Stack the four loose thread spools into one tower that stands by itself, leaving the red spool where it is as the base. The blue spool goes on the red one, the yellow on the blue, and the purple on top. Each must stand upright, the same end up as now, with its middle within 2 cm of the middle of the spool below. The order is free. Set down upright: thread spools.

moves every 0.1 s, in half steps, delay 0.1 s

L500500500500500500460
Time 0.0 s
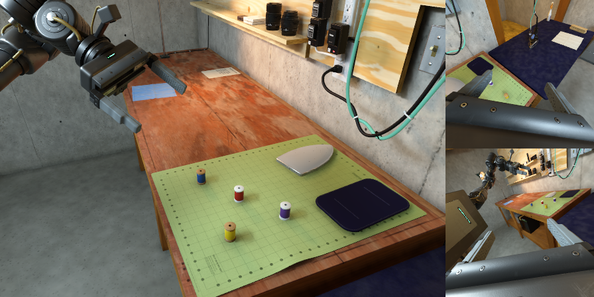C532 R424586244517510598598511482110e349598164 L478559375577553463446522419110e397542450

L501510510500498502460
L501524526500494504460
L501544548497488506500e506562517
L502562564497482510466e492562521
L502572575497478512500e462526518
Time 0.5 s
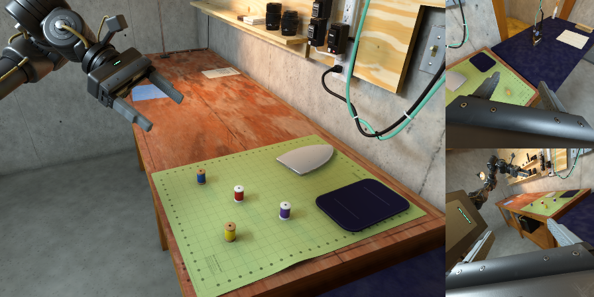C532 R424586244517510598598511482110e349598164 L478565381577555467450519415073e398549452

L502578583496472516500e440494518
L497578586496468518500e442486514
L497580584496468520500
L500578580496468520500
L502578579494466519500
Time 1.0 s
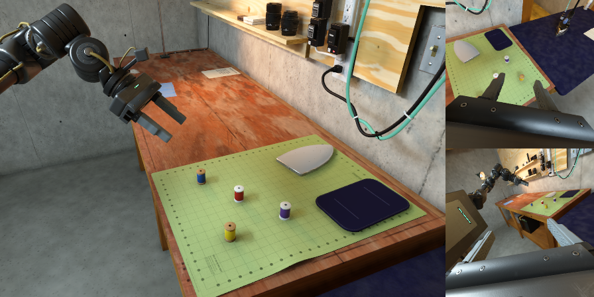C532 R423586244517510598598510482110e349598164 L479585402574565483470510405061e387551456

L500576578494466519500
L496572578496466520500
L496572578496466520500
L498574578496466518500
L498580580496468518500
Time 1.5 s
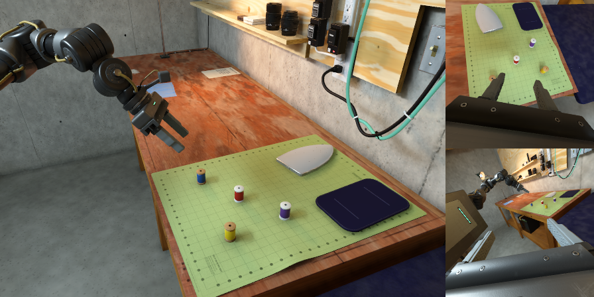C532 R423586244517510598598511482110e349598164 L479604421565576501498502400061e385550456

L498580582496468518500
L498578582496472516500
L498572576497476514500
L498560562497482510500
L498542544497488506500
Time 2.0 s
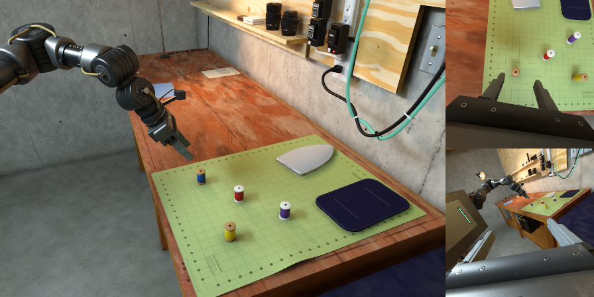C532 R424586244517510598598511482110e349598164 L479623441552585512522500403061e387552456

L499526528500494504500
L499512514
L500504504
hold
hold
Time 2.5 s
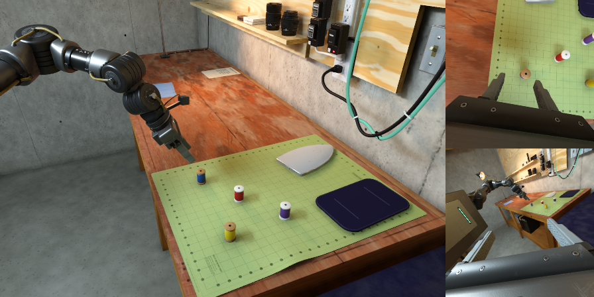C532 R424586244517510598598511482110e349598164 L479628447549586514526500404061e388553456

L509516495500502500500
L517538490500504500500
L527560489500506502500
L535572488500508502500
R500500500 L535570491
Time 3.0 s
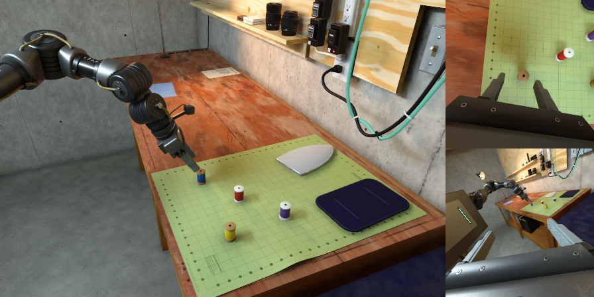C532 R423586244517510598598511482110e349598164 L483637445549586512523500403061e392556456

L530558497
L522542502
L516530504
L508514503
L504504500
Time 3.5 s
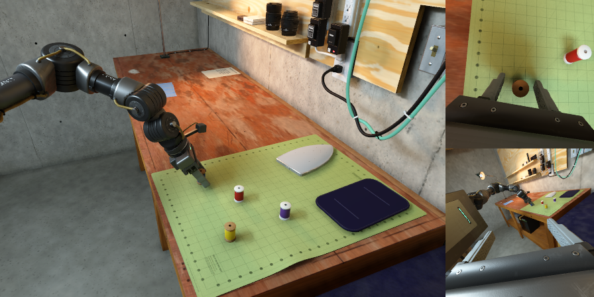C532 R423586244517510598598511482110e349598164 L489649445549587511522500402061e400564454

hold
L500500498500500500460
L498500500500500500460
L500500500500500500460
L500498500500500500460
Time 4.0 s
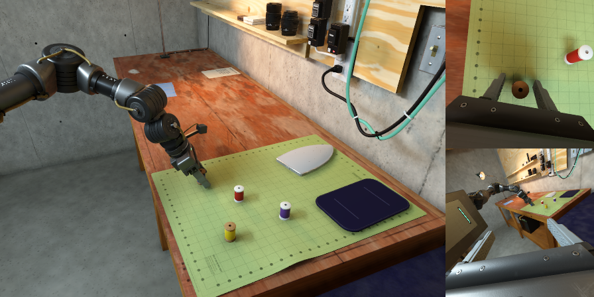C532 R424586244517510598598511482110e349598164 L489649445549586511522500402051e401564454

L500498500500500500460
L500498500500500500471
L500496500
L502482496
L509464491500502500500
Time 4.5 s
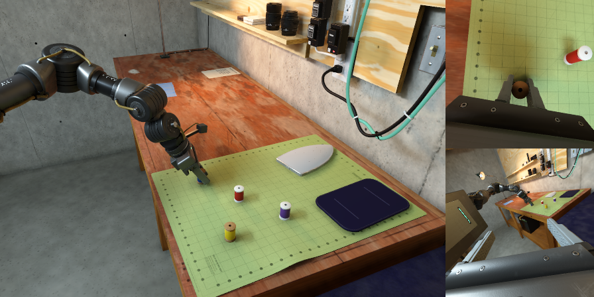C532 R424586244517510598598511482110e349598164 L489649445549587511522500402026e401564454

L526450477500504500500
L546442462500506500500
L561448452500506500500
L563460450500504500500
L553476457500504500500
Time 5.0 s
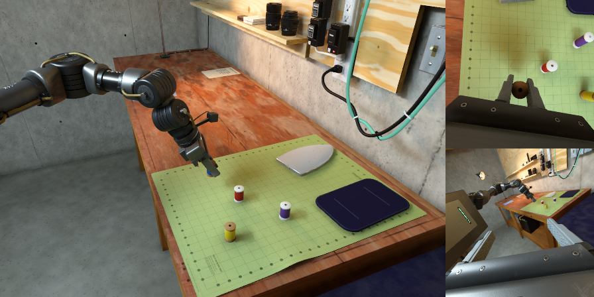C532 R423586244517510598598511482110e349598164 L499636437550586509518500402026e406568451

L535484471
L518490484
L509494493
hold
hold
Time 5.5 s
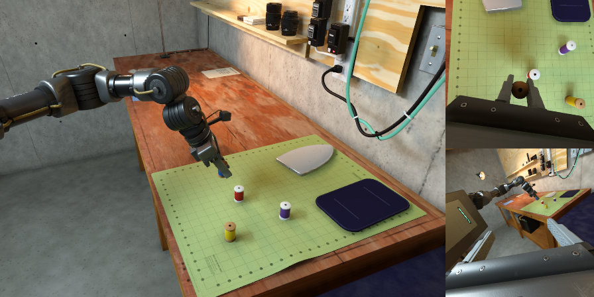C532 R423586244517510598598511482110e349598164 L506633431550586508516500401026e415575447

hold
L515502489
L533502475
L550506465
L554508461e552522459
